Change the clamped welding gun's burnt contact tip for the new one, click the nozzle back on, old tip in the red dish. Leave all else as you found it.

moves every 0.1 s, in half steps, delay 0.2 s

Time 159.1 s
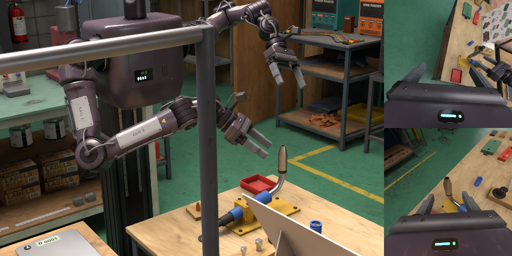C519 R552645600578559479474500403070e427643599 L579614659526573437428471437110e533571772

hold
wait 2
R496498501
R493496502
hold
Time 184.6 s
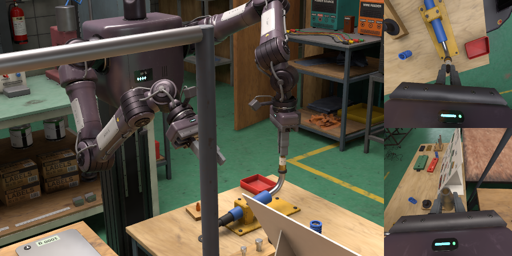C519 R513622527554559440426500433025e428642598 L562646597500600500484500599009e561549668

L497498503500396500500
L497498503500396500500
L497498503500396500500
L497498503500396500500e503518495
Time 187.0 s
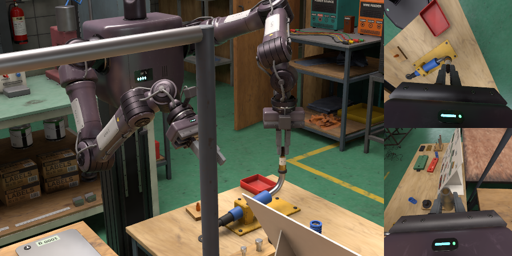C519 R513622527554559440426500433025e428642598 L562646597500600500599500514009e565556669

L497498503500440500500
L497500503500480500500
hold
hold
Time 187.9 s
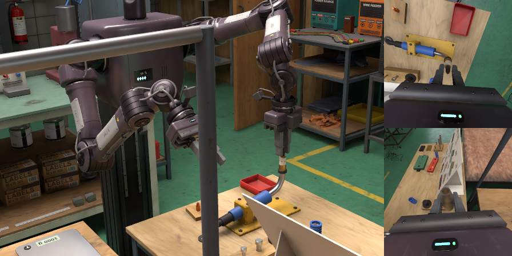C519 R513622527554559440426500433025e428642598 L562646597500600500576500565019e565558669

L498498501500588500500
L498498501500602500500
L499498502500604500500e486480492
L498498501500604500500
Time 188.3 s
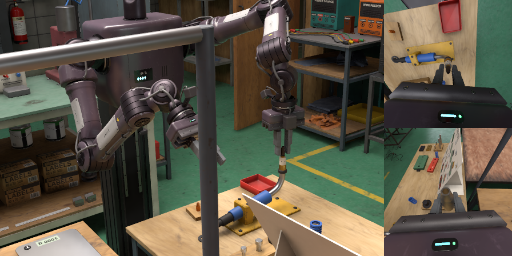C519 R513622527554559440426500433025e428642598 L562646597500600500599500517019e564554668

L498498501500604500500
L499498504500604500500e493494494
L499498504500606500500e499502496
L499498502500604500500
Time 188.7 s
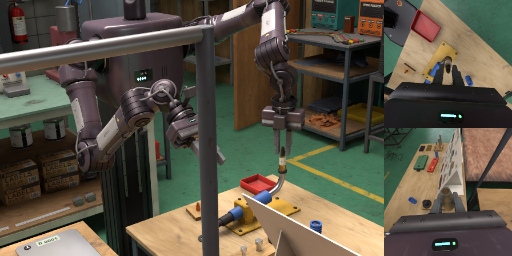C519 R513622527554559440426500433025e428642598 L562646597500600500580500441019e562550668

L498500501500604500500e499504496
L498498501500604500500
L499498504500604500500e499504496
L499498502500604500500e503510497
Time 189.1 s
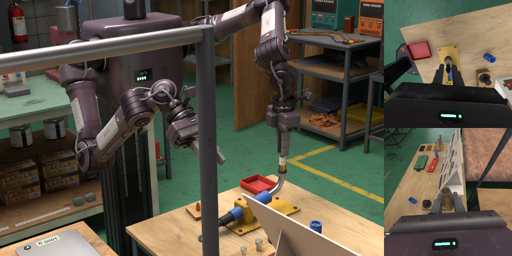C519 R513622527554559440426500433025e428642598 L562646597500600500513500401019e562550668

L499500502500604500500
L498500501500604500500e497502495
L497498503500606500500
L499498504500604500500e499504496
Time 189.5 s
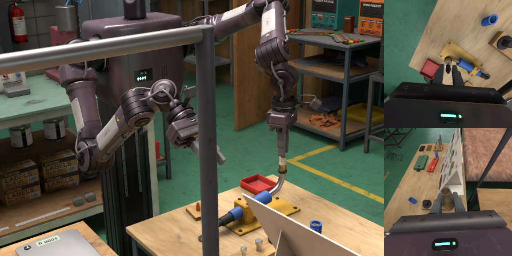C519 R513622527554559440426500433025e428642598 L562646597500600500437500422019e562550668

L498498501500604500500e501508496
L499498502500604500500e500508494
L499498502500604500500e500506494
L498498501500604500500
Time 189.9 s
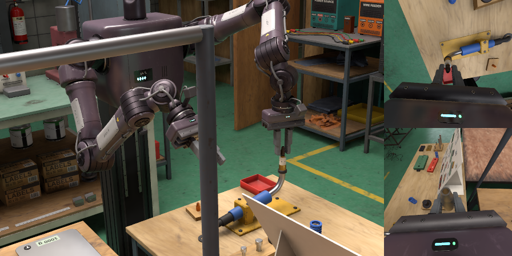C519 R513622527554559440426500433025e428642598 L562646597500600500400500491019e562550668

L498500501500606500500e497502495
L497498503500604500500
L499498504500604500500e501506496
L499498502500604500500
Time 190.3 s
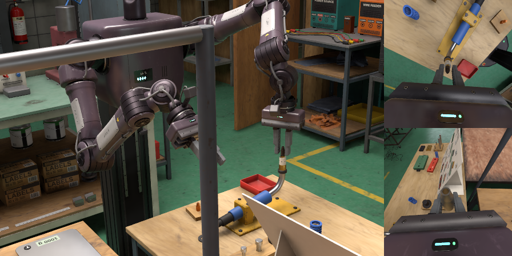C519 R513622527554559440426500433025e428642598 L562646597500600500424500566019e561550668

L499500502500596500500
L498498501500560500500
L498498501500520500500
hold
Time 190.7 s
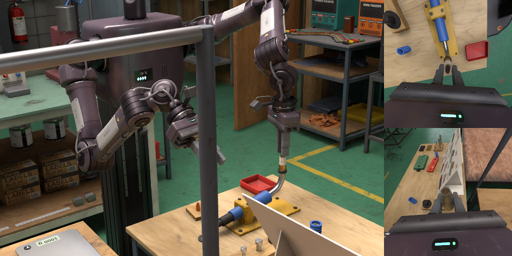C519 R513622527554559440426500433025e428642598 L562646597500600500480500598019e561548668

L499498504500500500480
L499498504
hold
hold
hold
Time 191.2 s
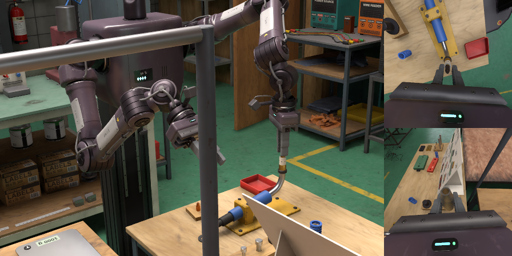C519 R513622527554559440426500433025e428642598 L562646597500600500482500598019e560548668

hold
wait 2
L499498504500456500500
L499498504500410500500
L499498504500396500500
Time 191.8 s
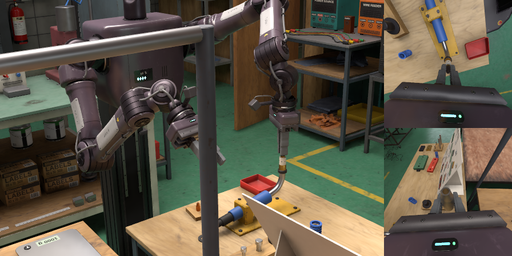C519 R513622526554559440426500433025e428642598 L562646597500600500478500597009e561549668

L497498503500396500500
L497498503500396500500
L497498503500396500500
L497498503500396500500e502512494
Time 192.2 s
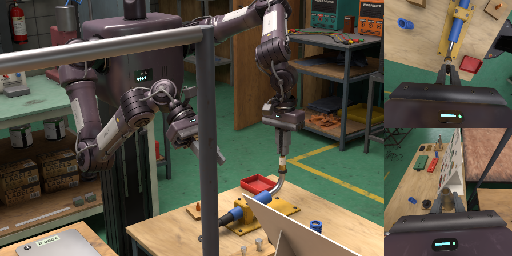C519 R513622526554559440426500433025e428642598 L562646596500600500415500552009e564554668

L497498505500396500500e498504493
L497498505500396500500e497500495
L497498505500396500500e498504493
L497498505500396500500e496502493
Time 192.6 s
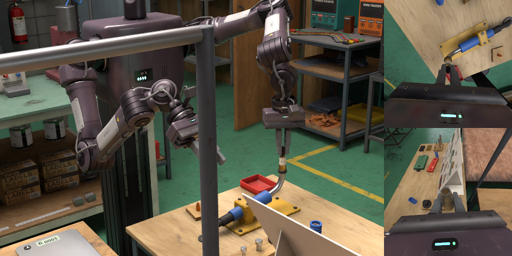C519 R513622526554559440426500433025e428642598 L562646596500600500403500475009e565556669

L497498505500396500500e496502493
L497498503500396500500e496500493
L497498503500396500500e498502493
L497498503500398500500e496502491
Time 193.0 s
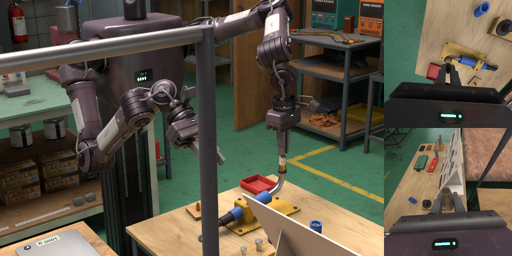C519 R513622527554559440426500433025e428642598 L562646597500600500442500418009e565556669

L497498503500396500500e498504493
L497498503500396500500e500508494
L497498503500396500500e498504493
L497498503500396500500e496502493
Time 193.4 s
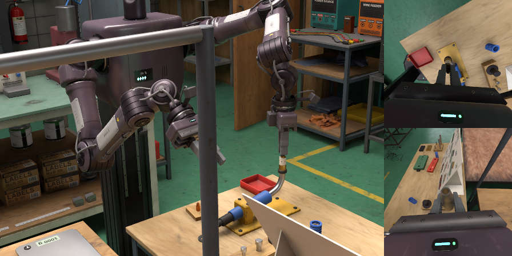C519 R513622527554559440426500433025e428642598 L562646597500600500528500404009e565556669

L497498503500396500500e496500493
L497498503500396500500e498502493
L497498503500396500500e496500493
L497498503500396500500e496502493
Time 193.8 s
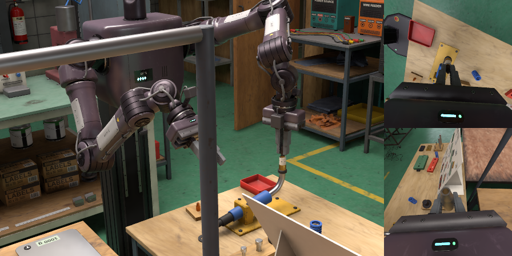C519 R513622527554559440426500433025e427642598 L562646597500600500589500454009e565556669

L497498503500396500500e496502493
L497498503500396500500
L497498503500404500510e500510492
L497498503500440500500
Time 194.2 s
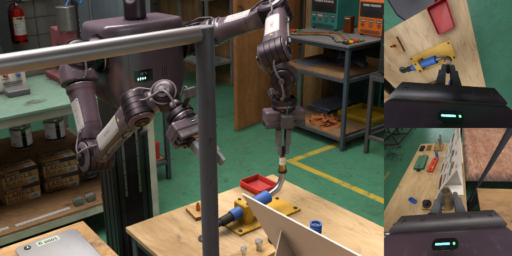C519 R513622527554559440426500433025e428642598 L562646597500600500595500532009e565557669

hold
hold
hold
hold
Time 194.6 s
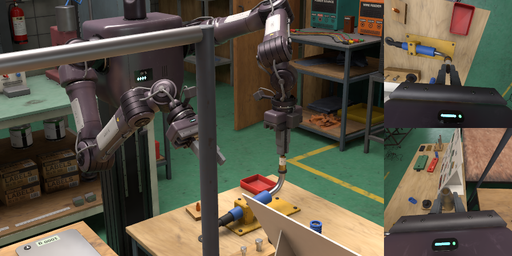C519 R513622527554559440426500433025e428642598 L562646597500600500577500564011e565557669

L499500502500500500500
hold
hold
hold
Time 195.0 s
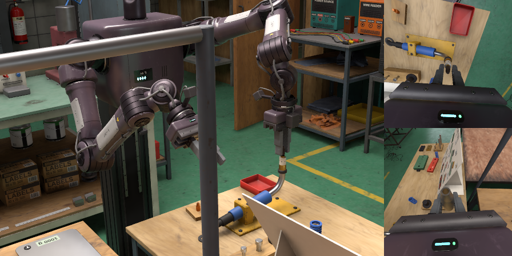C519 R513622527554559440426500433025e428642598 L562646597500600500577500564019e565557669

L498498501500544500500
L498498501500590500500e486480490
L498498501500604500500
L499496502500604500500
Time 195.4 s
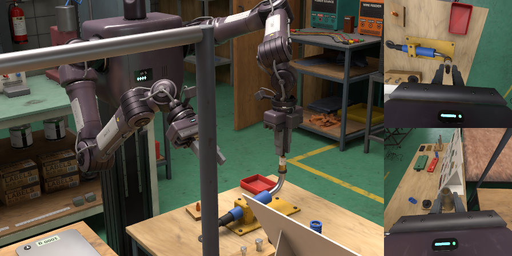C519 R513622527554559440426500433025e428642598 L562646597500600500590500544019e564555669

L499498502500604500500e486480492
L499498502500604500500
L499498502498604499500e494496492
L497498503498604499500e501506496
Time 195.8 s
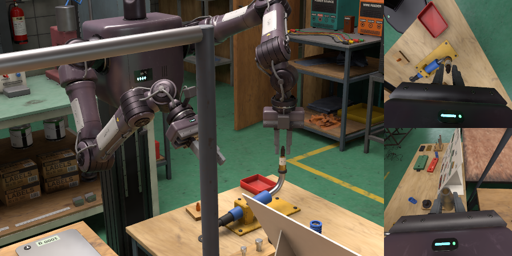C519 R513622527554559440426500433025e428642598 L562646597500600500594500465019e562550668

L497498503500604500500
L499500502500604500500e498504493
L499498502500604500500e500508494
L499498502500604500500e500506494
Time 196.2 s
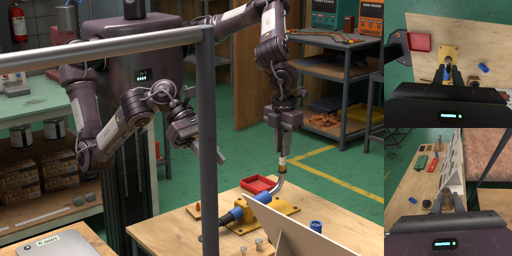C519 R513622527554559440426500433025e428642598 L562646597500600500540500408019e562550668

L498498501500606500500e500506494
L497500503500606500500
L497500503500604500500e497502495
L498498501498604499500
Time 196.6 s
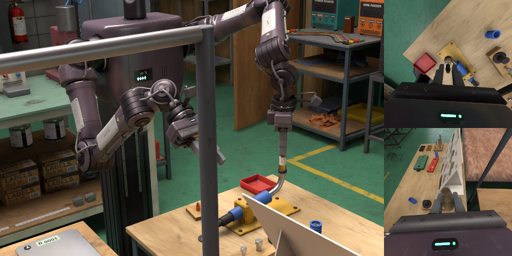C519 R513622527554559440426500433025e428642598 L562646597500600500461500408019e562550668

L499498502498604499500e499504496
L499498502500604500500e500506494
L499498502500604500500e500506494
L499498502500604500500e500506494
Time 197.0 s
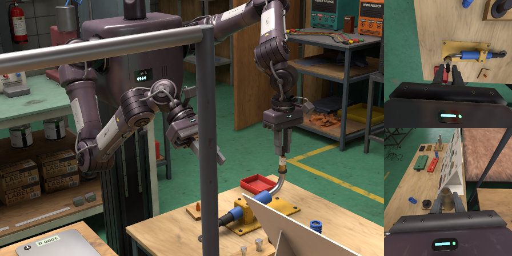C519 R513622527554559440426500433025e428642598 L562646597500600500407500464019e562550668

L497498503500604500500
L498498501500604500500e496502493
L498498501500604500500
L499500502500604500500e499506496
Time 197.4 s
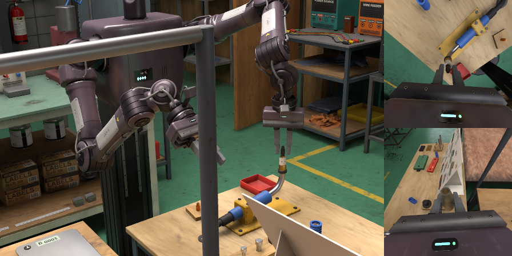C519 R513622527554559440426500433025e427642598 L562646597500600500409500542019e562550668

L499498502498604499500
L499500504500598500500
L498498501500560500500
L498498501500520500500
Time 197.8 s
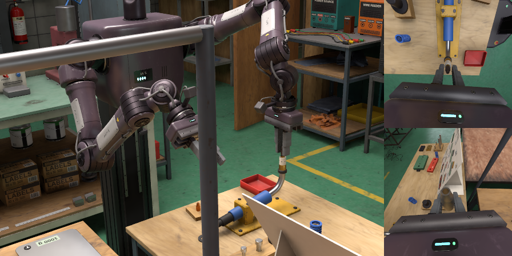C519 R513622527554559440426500433025e428642598 L562646597500600500467500594019e561548668

hold
L499498504500498500480
hold
hold
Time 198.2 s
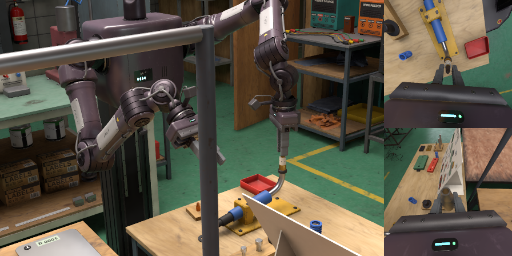C519 R513622527554559440426500433025e428642598 L562646597500600500484500599019e560548668

hold
hold
hold
hold
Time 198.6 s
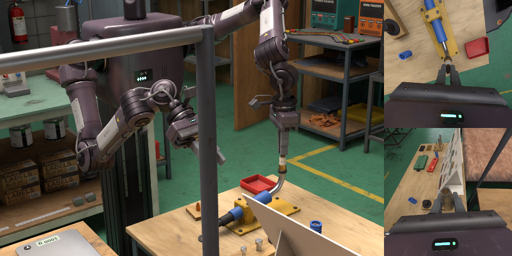C519 R513622526554559440426500433025e428642598 L562646597500600500483500599009e560548668

hold
L499496504500454500500
L499496504500408500500
L499494504500394500500
L499492504500392500500
L497492503500392500500
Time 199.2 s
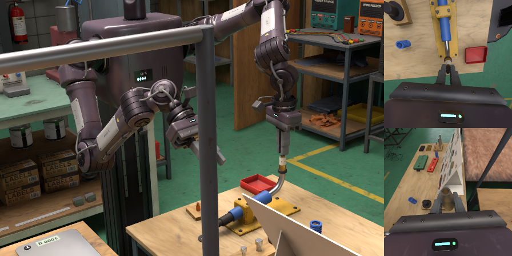C519 R513622526554559440426500433025e428642598 L562646597500600500442500582009e563551668

L497492503500392500500
L497492503500392500500e500508494
L497492503500392500500e496502491
L497492503500392500500e494498490
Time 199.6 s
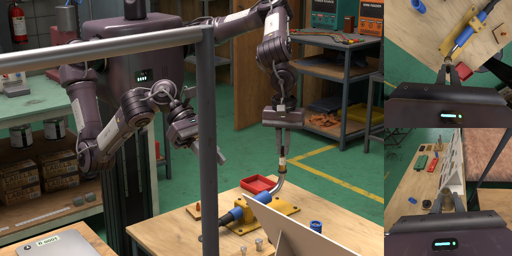C519 R513622526554559440426500433025e428642598 L562646596500600500401500512009e565556669

L497492503500392500500e496500493
L497492503500392500500e496500493
L497492503500394500500e498504493
L497492503500394500500e494498492
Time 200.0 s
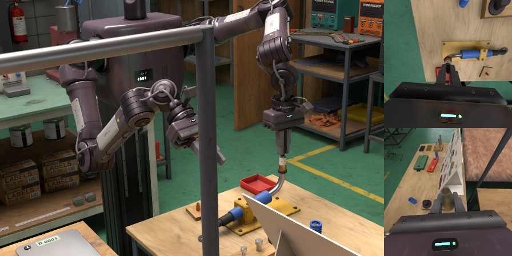C519 R513622526554559440426500433025e428642598 L562646596500600500424500435009e565556669

L497492503500392500500e496500493
L497492503500392500500e494500490
L497492503500392500500e496498493
L497492503500392500500e494498490
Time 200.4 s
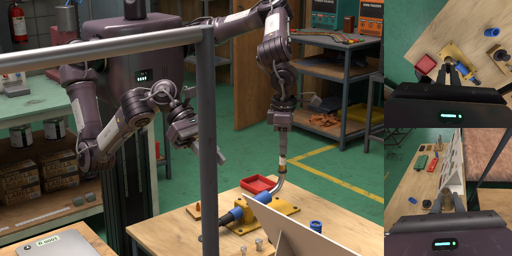C519 R513622526554559440426500433025e428642598 L562646597500600500497500400009e565556669

L497492503500392500500e496502493
L497492503500392500500e494500490
L497492503500392500500e496502491
L497492503500392500500e496500493
